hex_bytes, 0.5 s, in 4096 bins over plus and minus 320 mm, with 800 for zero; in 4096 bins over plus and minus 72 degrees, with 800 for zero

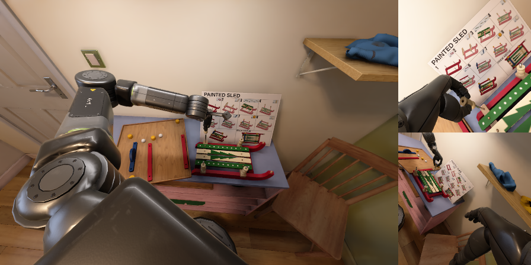R 600 249 91, 0 100 0, -35 0 94, 96, tips 15 -12 123, 21 106 124, 4 106 125, -13 107 122, -28 104 102. L 35 475 452, 0 100 1, -26 1 -96, 13, tips 15 -33 124, 23 -59 125, 6 -62 125, -10 -43 56, -22 -42 51. Base. Head 34 49. Camera 659, 0 75 66, 100 0 0

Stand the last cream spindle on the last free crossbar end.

80080080080080080000080080080080080080080080080080080080080080080080180982881A80F817FEF800800800800800800800800800800800800800800800800800800800800
